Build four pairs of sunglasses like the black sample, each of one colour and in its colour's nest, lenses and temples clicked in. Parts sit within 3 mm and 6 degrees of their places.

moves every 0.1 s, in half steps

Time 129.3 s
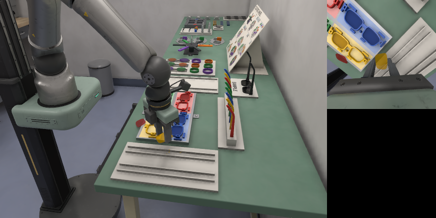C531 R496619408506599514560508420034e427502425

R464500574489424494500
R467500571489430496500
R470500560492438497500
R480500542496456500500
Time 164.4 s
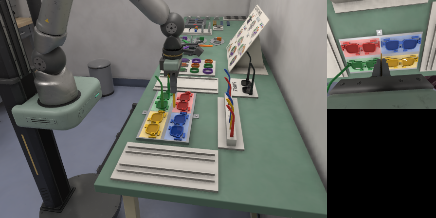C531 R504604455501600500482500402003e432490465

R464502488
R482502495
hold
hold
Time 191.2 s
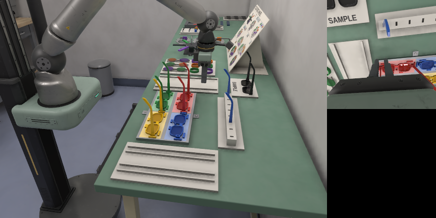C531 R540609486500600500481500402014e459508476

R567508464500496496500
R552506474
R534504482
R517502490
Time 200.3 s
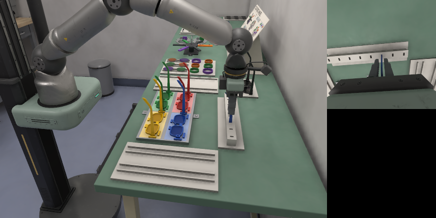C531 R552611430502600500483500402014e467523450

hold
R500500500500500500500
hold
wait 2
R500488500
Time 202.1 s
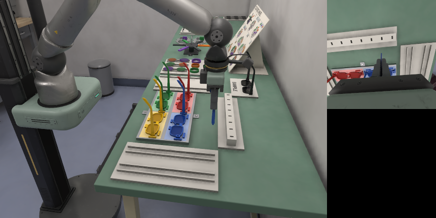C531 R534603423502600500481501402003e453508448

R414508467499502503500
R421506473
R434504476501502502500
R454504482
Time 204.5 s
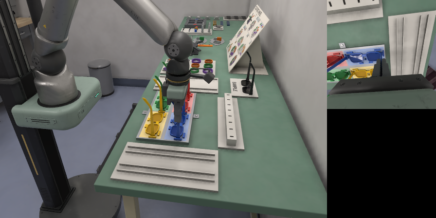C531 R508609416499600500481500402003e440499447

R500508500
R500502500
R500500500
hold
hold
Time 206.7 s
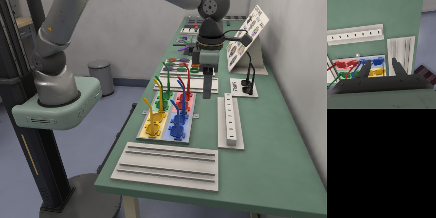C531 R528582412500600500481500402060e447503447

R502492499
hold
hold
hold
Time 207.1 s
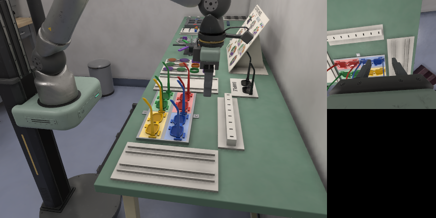C531 R529581412500600500481500402060e447503447

hold
hold
hold
hold
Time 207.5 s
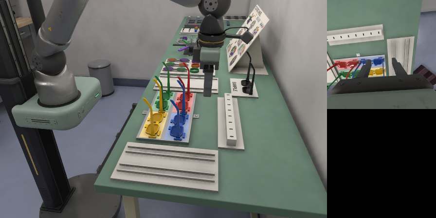C531 R529581412500600500481500402060e447503447

hold
hold
hold
hold
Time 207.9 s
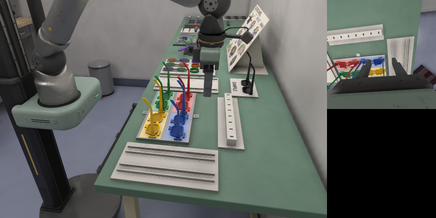C531 R529581412500600500481500402060e447503447

done
